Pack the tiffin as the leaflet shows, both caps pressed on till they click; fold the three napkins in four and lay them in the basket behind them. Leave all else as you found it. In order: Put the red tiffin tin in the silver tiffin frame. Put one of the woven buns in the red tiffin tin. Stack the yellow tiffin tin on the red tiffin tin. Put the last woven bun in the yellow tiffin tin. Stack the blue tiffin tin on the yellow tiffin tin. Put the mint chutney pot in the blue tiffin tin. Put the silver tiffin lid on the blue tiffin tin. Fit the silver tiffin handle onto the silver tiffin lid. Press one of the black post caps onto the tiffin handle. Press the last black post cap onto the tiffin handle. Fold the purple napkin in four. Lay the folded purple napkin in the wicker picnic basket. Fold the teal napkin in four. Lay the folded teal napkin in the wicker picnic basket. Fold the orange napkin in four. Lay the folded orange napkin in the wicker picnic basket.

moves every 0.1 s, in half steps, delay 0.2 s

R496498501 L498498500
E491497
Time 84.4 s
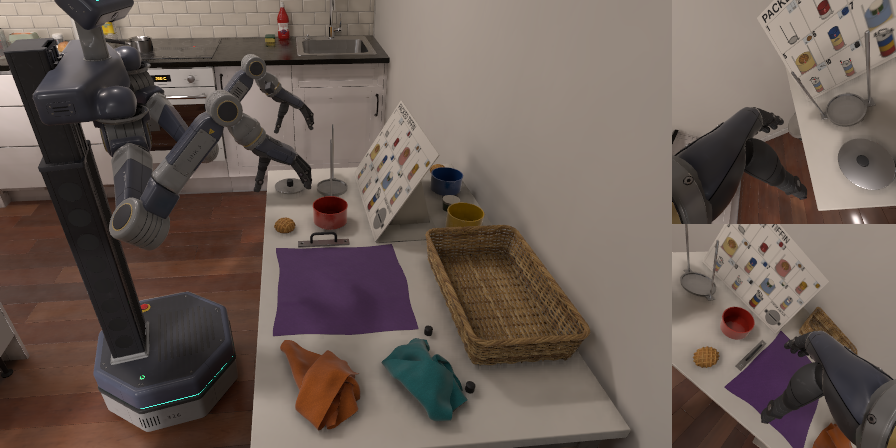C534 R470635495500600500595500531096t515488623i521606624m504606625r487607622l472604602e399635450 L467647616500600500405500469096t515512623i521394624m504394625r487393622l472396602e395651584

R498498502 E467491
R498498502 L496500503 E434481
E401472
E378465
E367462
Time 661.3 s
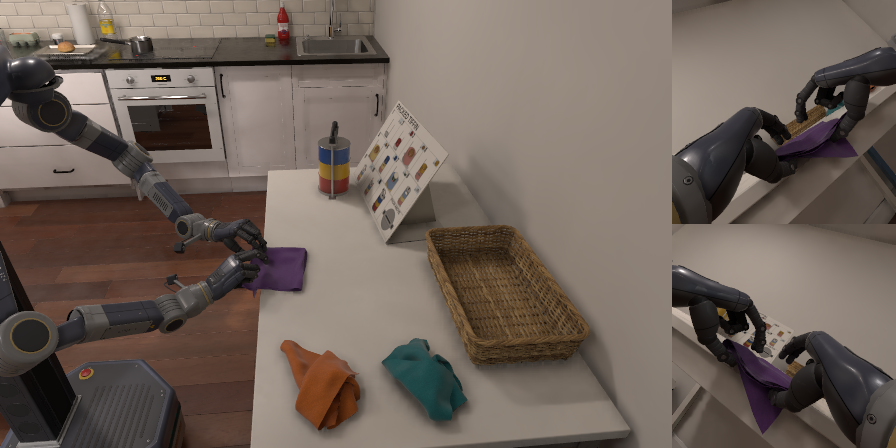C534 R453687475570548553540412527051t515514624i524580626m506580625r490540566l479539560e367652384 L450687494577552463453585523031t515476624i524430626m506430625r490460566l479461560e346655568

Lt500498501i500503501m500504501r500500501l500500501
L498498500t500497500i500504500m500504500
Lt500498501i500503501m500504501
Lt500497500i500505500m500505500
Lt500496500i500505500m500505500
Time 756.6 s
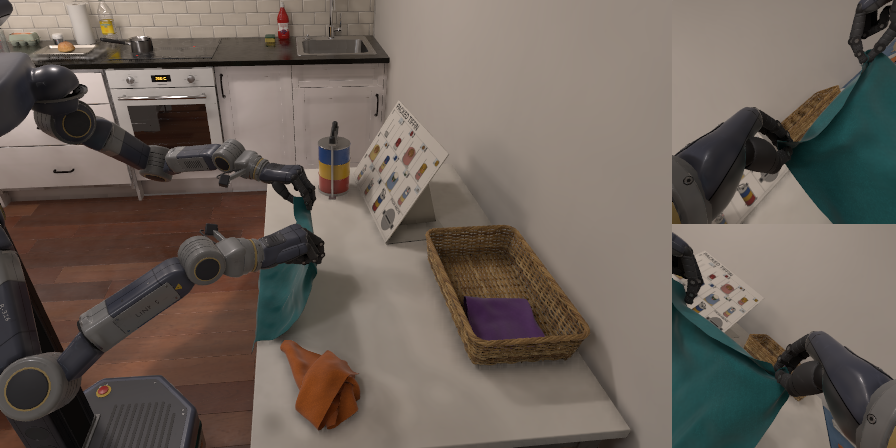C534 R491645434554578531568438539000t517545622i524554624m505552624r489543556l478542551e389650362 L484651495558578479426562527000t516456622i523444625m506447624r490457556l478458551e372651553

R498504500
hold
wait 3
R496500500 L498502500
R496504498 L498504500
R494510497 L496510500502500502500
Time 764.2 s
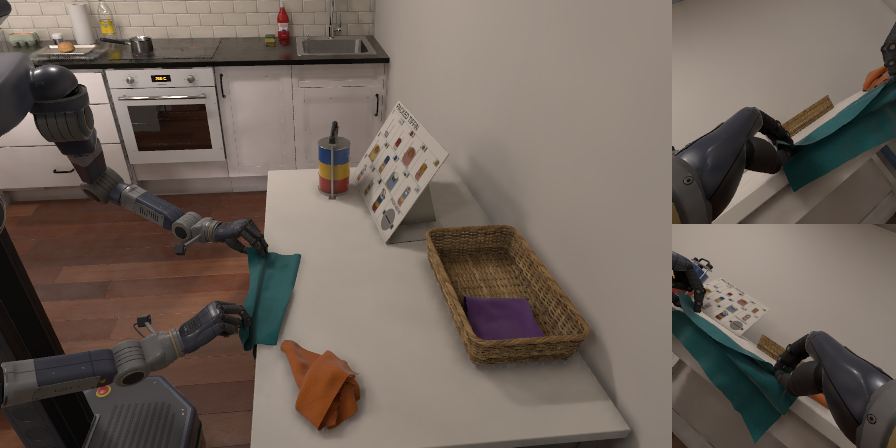C534 R453685430572556541548417528000t517544622i524554624m506552624r489543556l478542551e348655352 L454686492578556471448583519000t516456622i523444625m506447624r490457556l478458551e332663544

R524466502497500506500 L518474502501500506500
R524466502497500506500 L518474504504500504500
R522466502495500506500 L518474502504500504500
R522466502 L516472501502500504500
R522466502498502504500 L516470501502500504500
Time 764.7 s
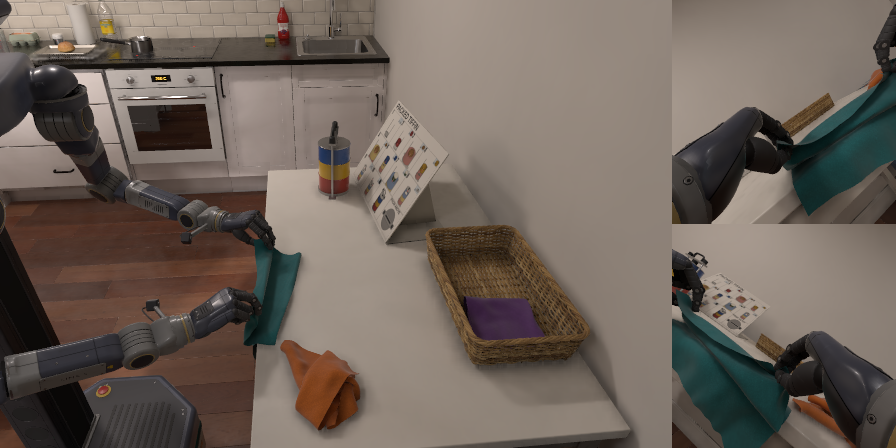C534 R459677430568561540553421530000t517545622i524554624m506552624r489543556l478542551e350657355 L459679493574561472443579521000t516456622i523444625m506447624r490457556l478458551e336663545

R522466502498500504500 L518470502502500504500
R522464502498500504500 L518470502502500504500
R522466502498500504500 L518470502502500504500
R522466502498500504500 L516470501502500504500
R522466502498500504500 L516468501502500504500
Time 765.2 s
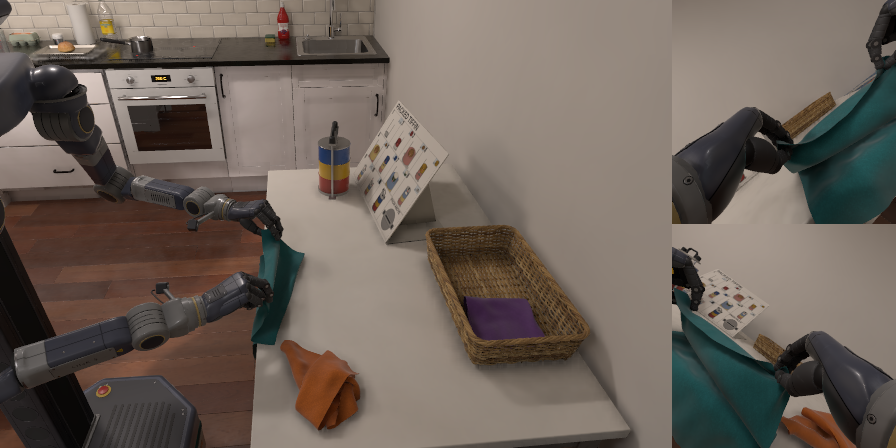C534 R466668431566565538557424533000t517545622i524554624m506552624r489543556l478542551e353661361 L464672493571565473439576523000t516456622i523444625m506447624r490457556l478458551e341664545

R520466502498502504500 L518468504502500504500
R522466502498502504500 L518470504501500506500
R522466502498500504500 L518470502502498504500
R524468500498500504500 L518470502502498504500
R524468500498500504500 L518470502502500504500
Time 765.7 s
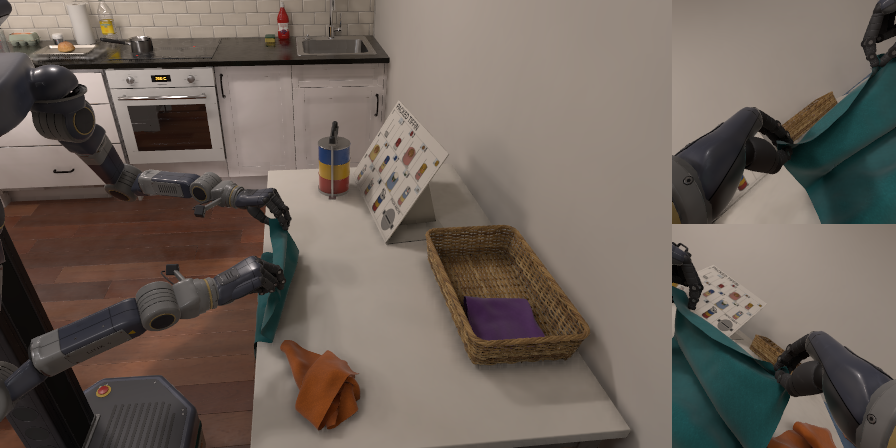C534 R472659431563569536560428534000t517545622i524554624m506552624r489543556l478542551e360665368 L469664494568569474435573524000t516456622i523444625m506447624r490457556l478458551e349663546

R524468502498500504500 L518470502502500502500
R524468502498500502500 L518472502502500502500
R524468502498500502500 L518472502502500502500
R524468502498502502500 L520472502502500502500
R524468502498502502500 L520472502502500504500
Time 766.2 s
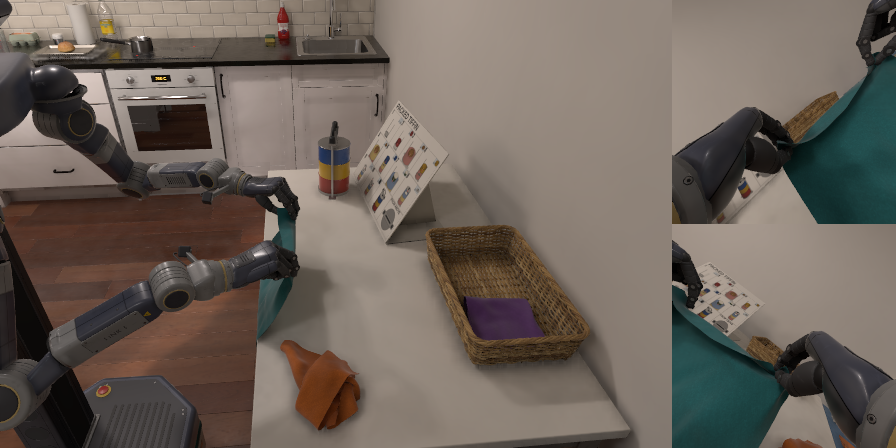C534 R479651432560572535563431536000t517545622i524554624m506552624r489543556l478542551e372662366 L475656494565572475433570525000t516456622i523444625m506447624r490457556l478458551e357660548

R524468502498500502500 L520472504
R524470502500500502500 L518472502500500502500
R524470502500500502500 L518472502502500502500
R526468502498500502500 L520472504502498502500
R526470502498500502500 L520474502502498502500
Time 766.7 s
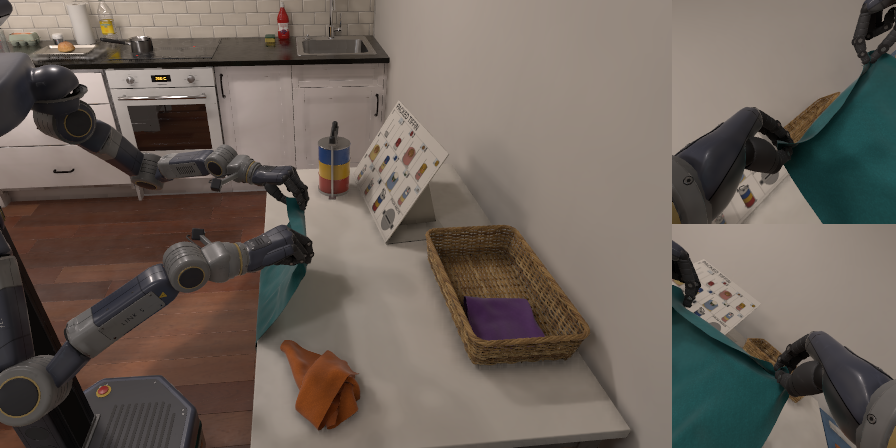C534 R487643433558575533565433537000t517545622i524554624m506552624r489543556l478542551e383656364 L481649495563574476431567526000t516456622i523444625m506447624r490457556l478458551e367655551

R522476500498500502500 L516478501502500502500e529472513
R516480499498500502500 L512482503500500502500
R508486501 L508488501500500502500
R504490500 L504492500
hold
